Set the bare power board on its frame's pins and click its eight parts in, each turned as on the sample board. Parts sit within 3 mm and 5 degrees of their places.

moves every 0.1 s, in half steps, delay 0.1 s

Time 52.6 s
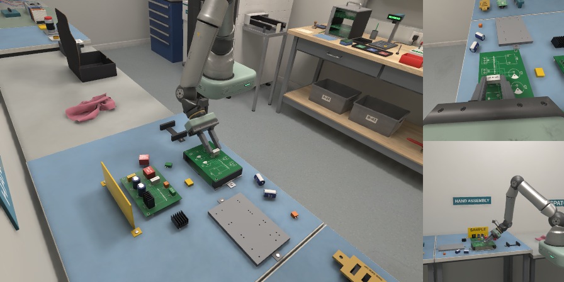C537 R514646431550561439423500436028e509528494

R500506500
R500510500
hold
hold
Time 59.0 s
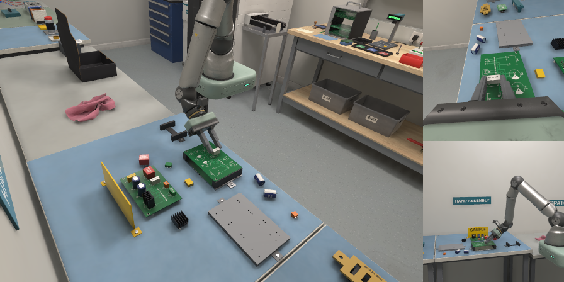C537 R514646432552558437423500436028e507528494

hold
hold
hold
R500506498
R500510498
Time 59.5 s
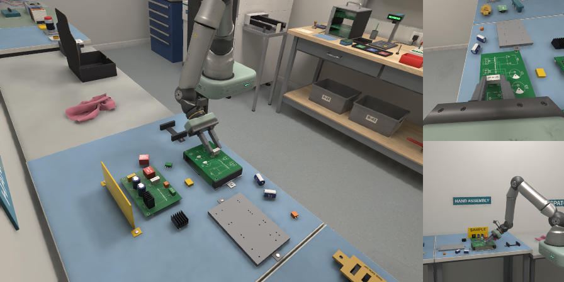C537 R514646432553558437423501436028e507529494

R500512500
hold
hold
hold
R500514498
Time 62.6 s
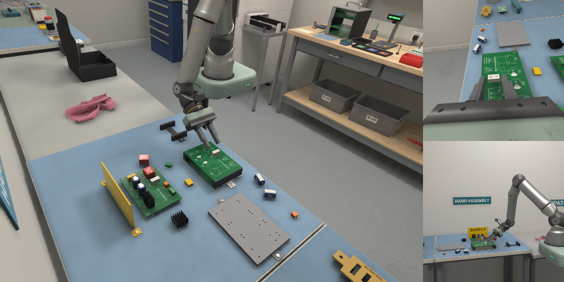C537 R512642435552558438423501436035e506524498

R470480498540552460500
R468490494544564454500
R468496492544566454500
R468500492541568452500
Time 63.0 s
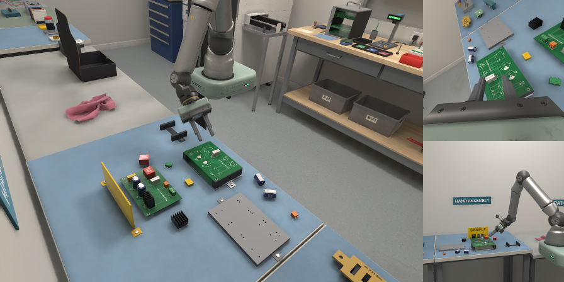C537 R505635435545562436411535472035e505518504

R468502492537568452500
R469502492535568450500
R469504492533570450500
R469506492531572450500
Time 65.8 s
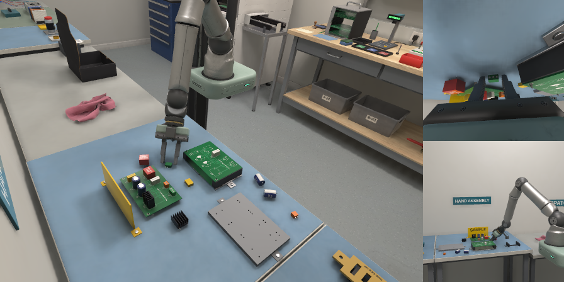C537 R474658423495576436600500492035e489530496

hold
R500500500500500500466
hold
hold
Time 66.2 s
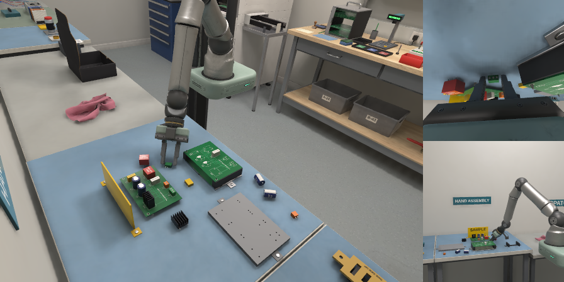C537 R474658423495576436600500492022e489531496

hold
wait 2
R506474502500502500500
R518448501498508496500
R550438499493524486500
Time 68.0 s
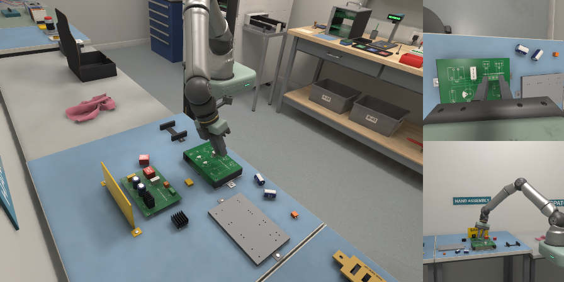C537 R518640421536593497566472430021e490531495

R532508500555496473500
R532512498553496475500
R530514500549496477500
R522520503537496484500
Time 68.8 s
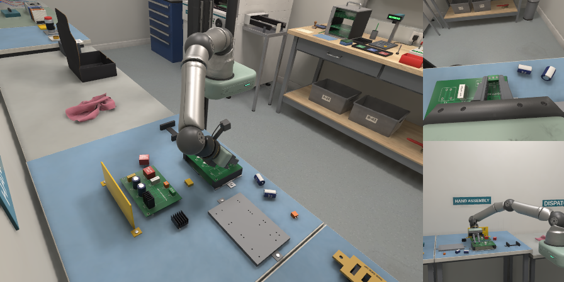C537 R529646421558564550565500424021e493572475

hold
hold
hold
R498504500
R498510498
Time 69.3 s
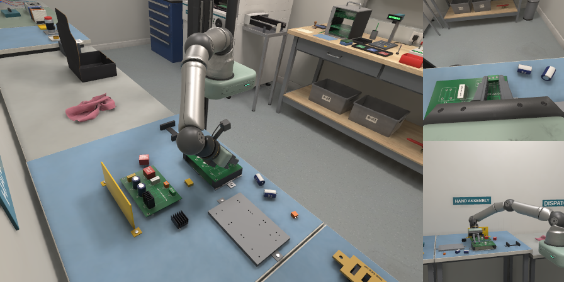C537 R529646421558564550565500424021e493572475

R498510498
R500510500
R500508500
R500508500
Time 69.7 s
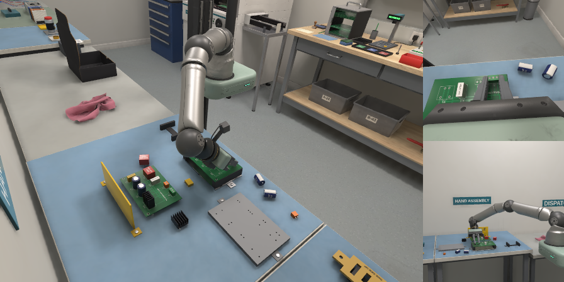C537 R529647421558564550565500424021e493573475

hold
hold
R502506502
R502504504
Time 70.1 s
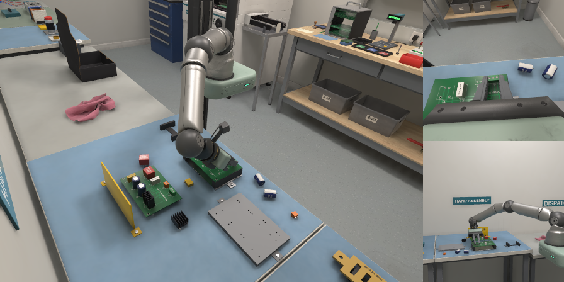C537 R529647421559564550565500424021e494574475

hold
R498502502
hold
R496500498
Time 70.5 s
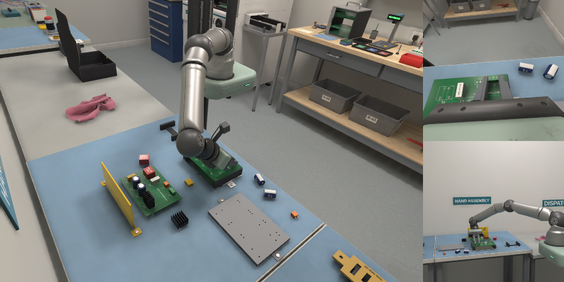C537 R529648421558564549564500424021e493573475

R498500496
hold
R500500496
R502500496498502500500
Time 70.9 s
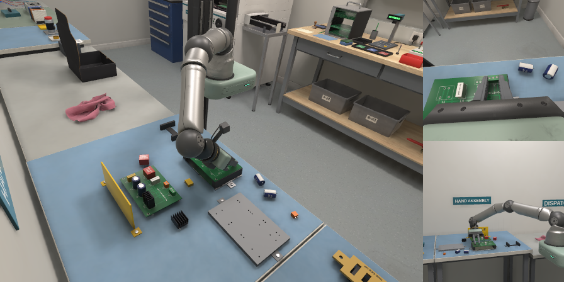C537 R529648421558564550565500424021e493574475

hold
R500500500
R500502500
R498506500
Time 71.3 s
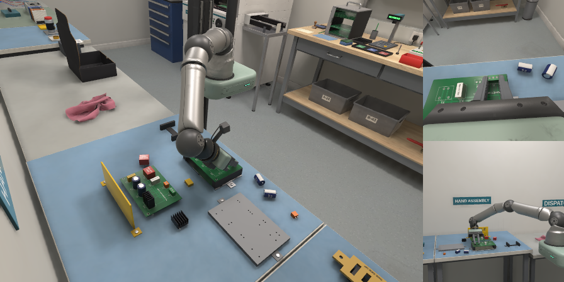C537 R529648421559564549564500423021e493573475

hold
hold
R500506502
R502512502
R502516504
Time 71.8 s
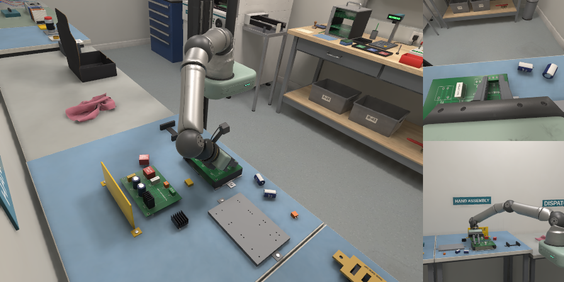C537 R529648421559564549564500423021e493573475

R504520504
R504522504
R504524504
hold
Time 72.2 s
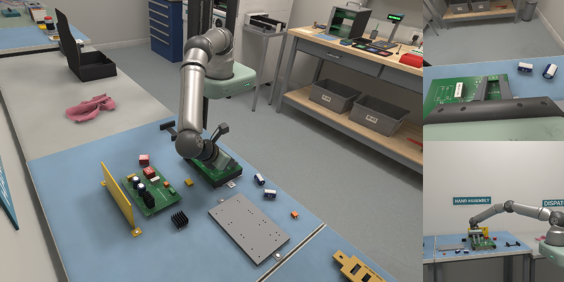C537 R529648421560563549564499423021e493574475

hold
R502512502
R500504502500498502510
R498502500500500502506
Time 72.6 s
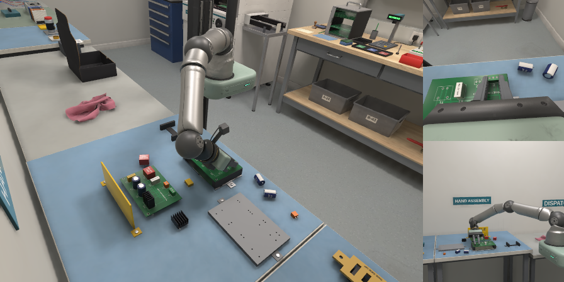C537 R529649421560564549564500423021e493574475

R500502500498500502500
hold
hold
hold
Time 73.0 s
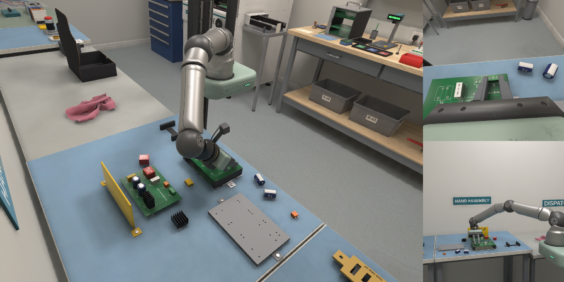C537 R529649421559564549564500423021e493573475

R500498500
R496490496
R492480492
R490476493
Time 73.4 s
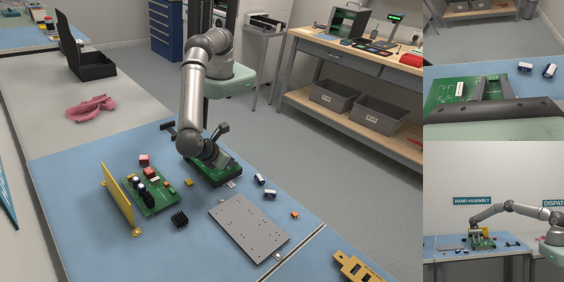C537 R528647421559565549564500423027e493573475

R490476493
R494484494
hold
R500500500
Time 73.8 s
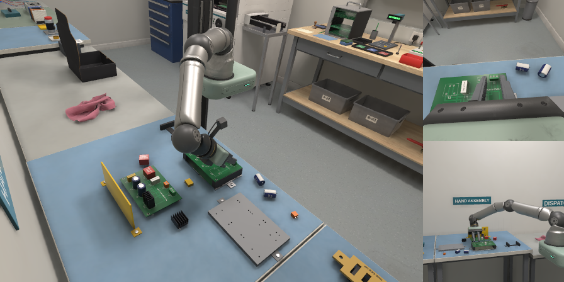C537 R526643419559565549564500423027e493573475

hold
R498498498
R494480494498500500500
R491464488492498498500
R501464488474494493500
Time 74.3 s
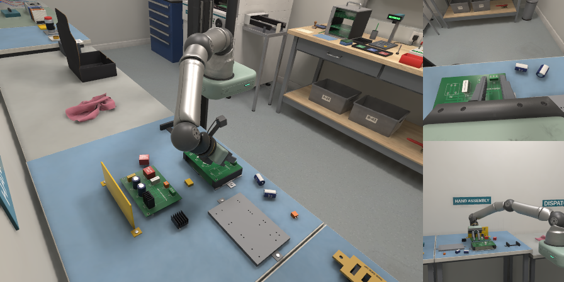C537 R526641419559565548564499423027e493572475

R516476491455490490500
R524486495443488491500
R528494494438486495510e473406548
R530498494432484500500
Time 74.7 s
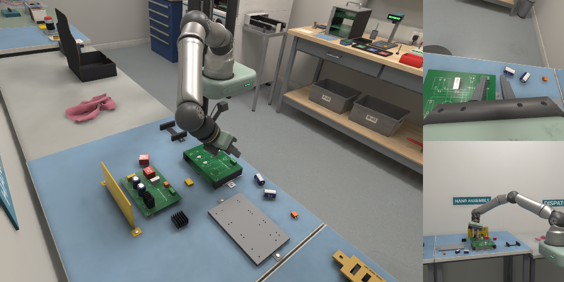C537 R529636416560575528569469435027e489556481

R532502494426482502500
R534506494424480508500
R534510494423480516500
R536512494423478522500
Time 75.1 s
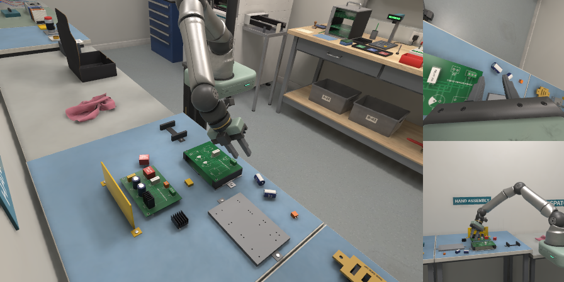C537 R535636415557582497577446466037e484539491

R534516494425478526500
R534520492428480534500
R534524492430482538500
R538530494434482542500
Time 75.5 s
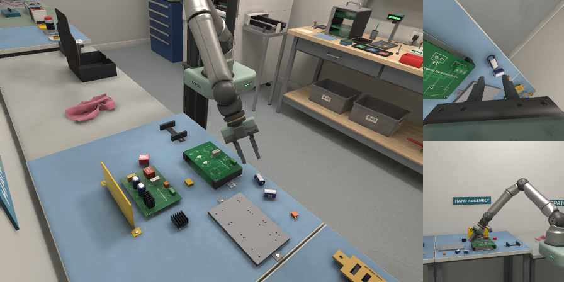C537 R543640414544580459589456510037e484532497

R534538494442486543500
R526540495458490536500
R514540495473494525500
R504526498487498513500
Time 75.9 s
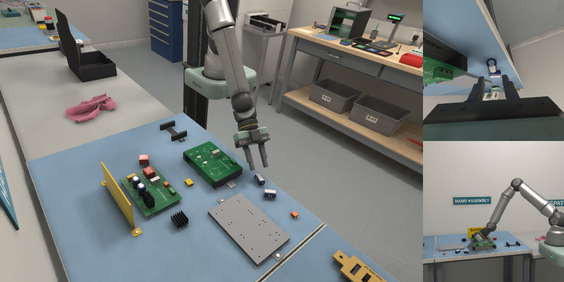C537 R551647414529567432594493534037e501532492

hold
hold
hold
hold
hold
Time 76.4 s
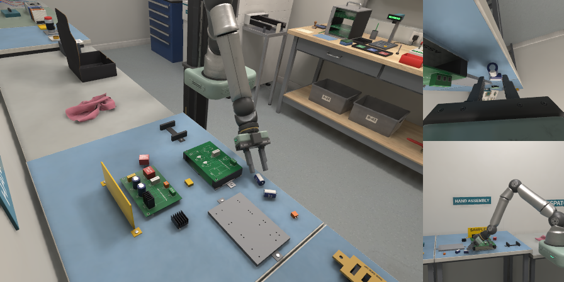C537 R551651413526564428594500535037e506534490

R500502498
R502502498
hold
hold
hold
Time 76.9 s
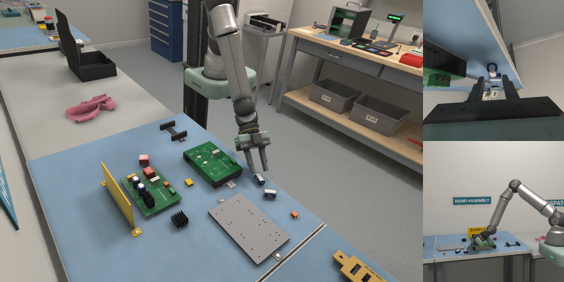C537 R551651413526564428594500535037e506534489

R502514492500498500500
R505526486500496498500
R505530486
R505524488
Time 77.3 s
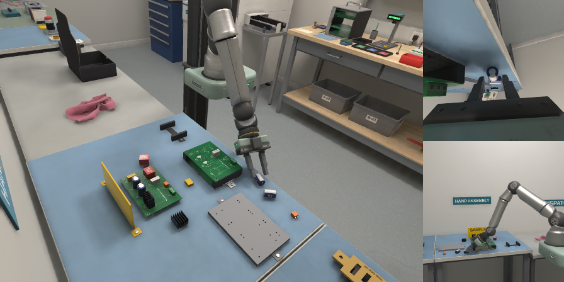C537 R552654411528564429593500536037e505537487

R504516492
R502510496
hold
hold
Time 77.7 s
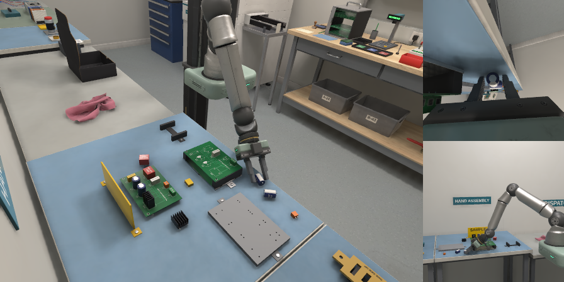C537 R553658410528564429593499536037e505541485

R500500500500500500463
hold
hold
hold
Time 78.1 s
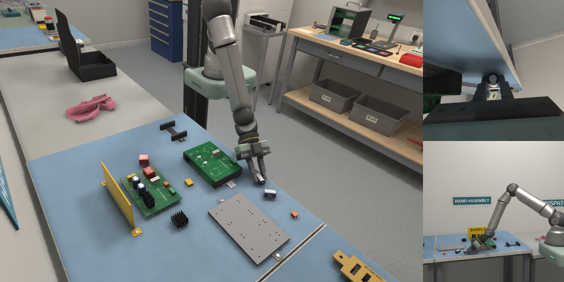C537 R553658410528564429593499536023e505541485

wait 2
R498472500
R496442500502504496500
R478426507513520475500
R459426512525538453500
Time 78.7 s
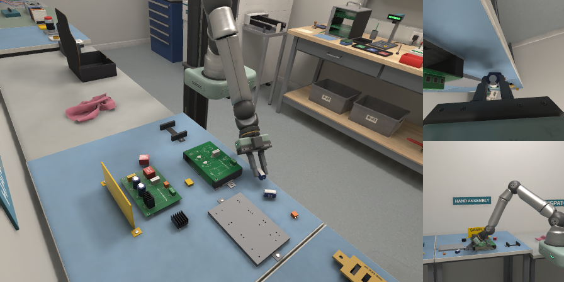C537 R552649410528564429594495533023e505537488

R445440515533550440500
R445460517535556436500
R445474517536558434500
R441482517537558436500
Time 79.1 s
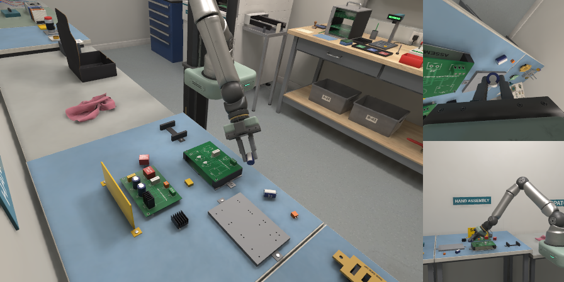C537 R540638413531568434586450489023e488529498

R443486517537558438500
R445490517539558440500
R443494517541560440500
R443498517541562442500
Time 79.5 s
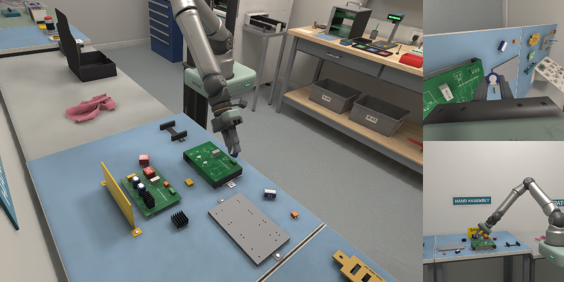C537 R528635417535571439539430440023e471530506

R443502519541562444500
R443504519541562446500
R443508517543562448500
R443514517543562448500
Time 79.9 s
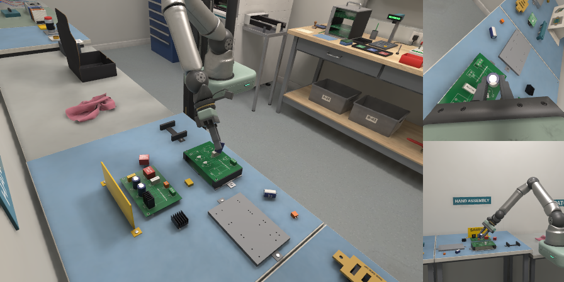C537 R515636421539574445476451416023e464529512

R443524517543564450500
R445534515542562454500
R464538510530542470500
R482536505515522485500
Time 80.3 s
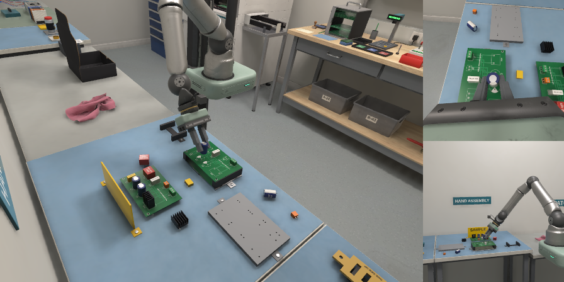C537 R503641425542576450428494431023e467527512

R494524502
R498508502502502500500
hold
hold
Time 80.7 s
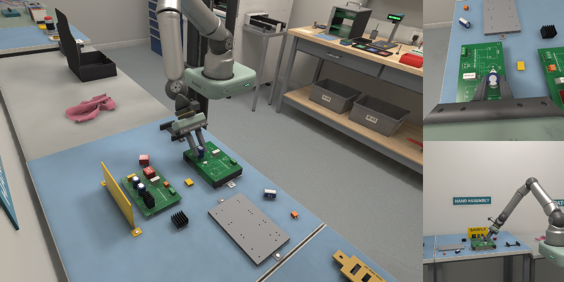C537 R502645425542577451424500435023e466530510

R500504500
R502506500
R502506500
R502506500
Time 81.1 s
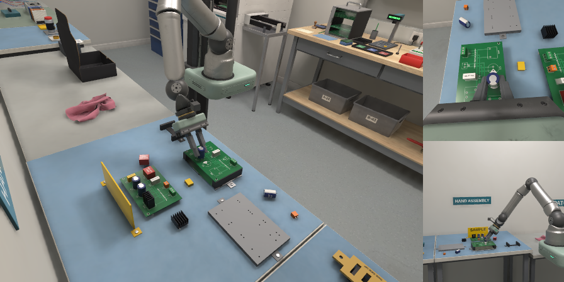C537 R502646425542577451424500435023e466530510

R502506500
hold
hold
R502510500
R502514500
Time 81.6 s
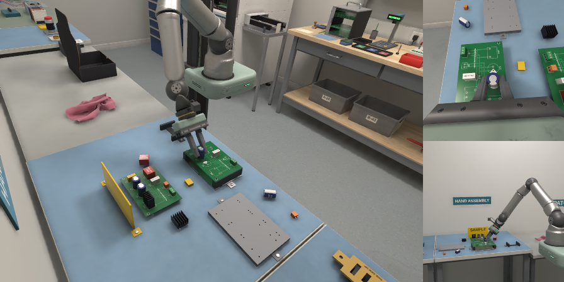C537 R502646425542577451424500435023e465531510

hold
hold
R502508500
R504504498
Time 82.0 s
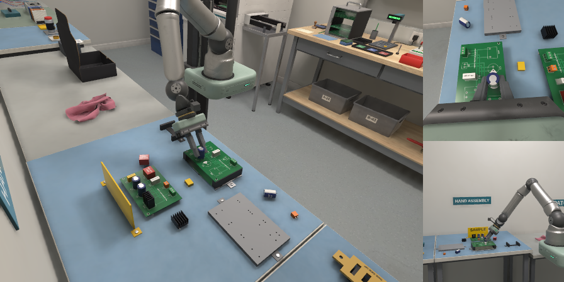C537 R502646425542576451424500435023e464531510

R504504500
R504504502500498500500
R502502504
hold
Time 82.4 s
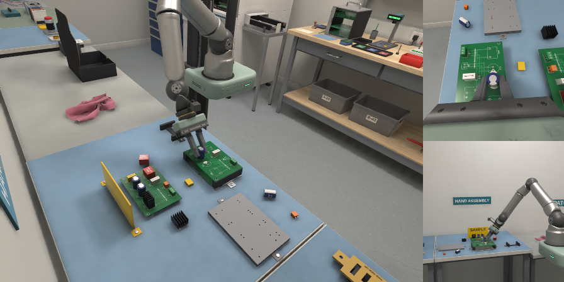C537 R502646425542577451424499435023e465531510

R500504502
R498504502
R498504500
hold
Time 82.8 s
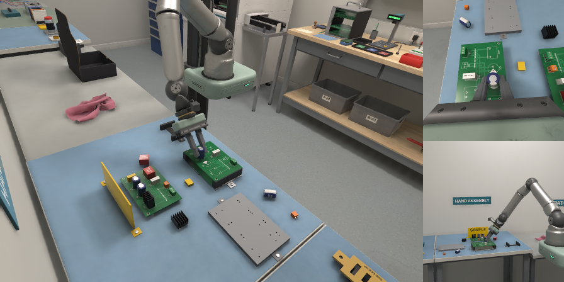C537 R502646425542577451424500435023e465531510

R500502496
R502504496
R502508498
R502512500
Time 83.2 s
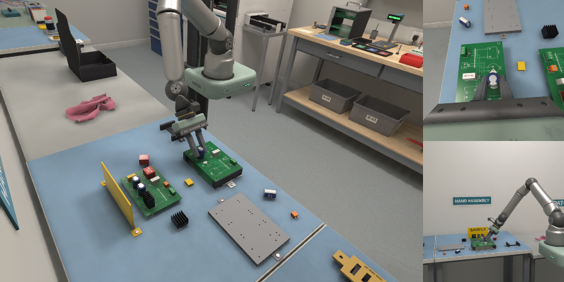C537 R502646425542577452424500434023e466531509

R502514500
hold
hold
R502518498
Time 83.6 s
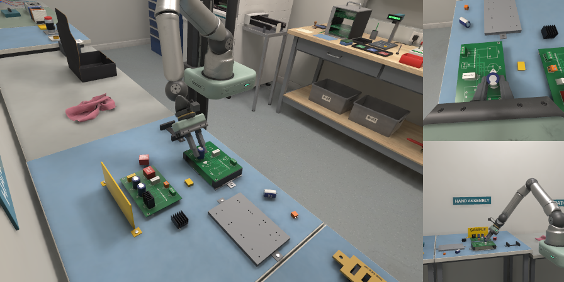C537 R502646425542576451424500435023e464531510

R502522498
R504524496
R504524496
R504526494
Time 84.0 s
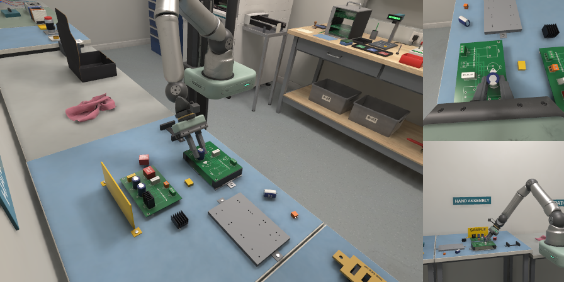C537 R502648425542576451424500435023e464533509

R504530494
hold
hold
R502516498
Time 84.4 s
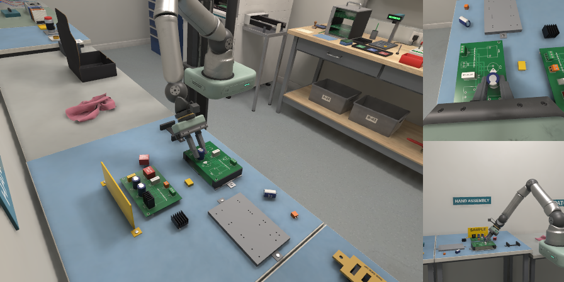C537 R502648425543576451425500434023e463533509

R500504500504500502510
R500502500504500502507
hold
hold
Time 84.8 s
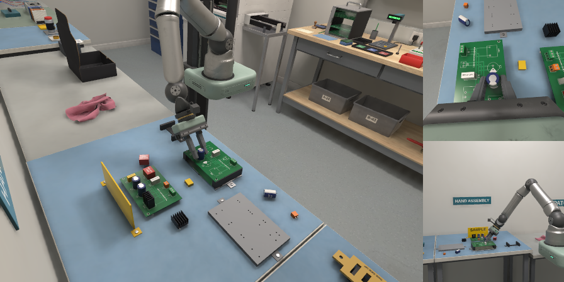C537 R502648425542577452425500434030e465532509

R498498502
R496488504
R494480506
R492474508
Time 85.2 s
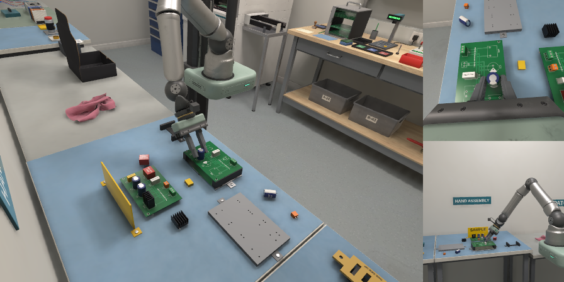C537 R501646426542577452425500434030e466531509

R492474508
R494482506
hold
hold
